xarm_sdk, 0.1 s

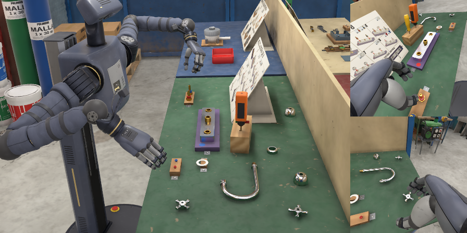R 410 -425 173, 20 46 -86, 92 -40 0, 70, tips 15 4 125, 21 89 125, 4 89 125, -13 89 121, -27 90 109. L 331 368 167, -20 -34 -92, -85 53 -1, 40, tips 15 -19 124, 24 -74 125, 6 -75 125, -10 -41 66, -21 -39 60. Base. Camera 825 -1475 838, -27 86 -43, 96 28 -6
right.set_servo_cartesian([410.0, -424.6, 173.3, 179.9, -30.2, 66.6])
right.set_gripper_position(620)
right.move_thumb(15.1, 4.2, 124.6)
right.move_index(20.9, 89.2, 125.4)
right.move_middle(3.7, 89.3, 125.4)
right.move_ring(-12.8, 89.5, 121.4)
right.move_little(-27.5, 89.7, 109.0)
left.set_servo_cartesian([331.0, 368.4, 166.9, -179.6, -23.5, -122.0])
left.set_gripper_position(358)
left.move_thumb(15.1, -19.0, 124.4)
left.move_index(23.8, -74.2, 125.4)
left.move_middle(5.8, -74.8, 125.4)
left.move_ring(-10.3, -40.6, 66.0)
left.move_little(-21.2, -39.0, 59.7)
base.move(0.0, 0.0, 0.0)

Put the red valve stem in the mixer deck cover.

right.set_servo_cartesian([409.8, -424.5, 173.4, 179.9, -30.2, 66.6])
right.set_gripper_position(622)
right.move_thumb(15.1, 4.5, 124.6)
right.move_index(20.8, 88.8, 125.4)
right.move_middle(3.7, 88.8, 125.4)
right.move_little(-27.4, 90.9, 108.8)
left.set_servo_cartesian([307.4, 372.3, 161.7, -179.7, -22.5, -135.4])
left.set_gripper_position(360)
left.move_thumb(15.1, -18.5, 124.4)
left.move_index(23.8, -74.0, 125.4)
left.move_middle(5.9, -74.0, 125.4)
left.move_ring(-10.4, -40.7, 66.0)
left.move_little(-21.6, -38.9, 59.4)
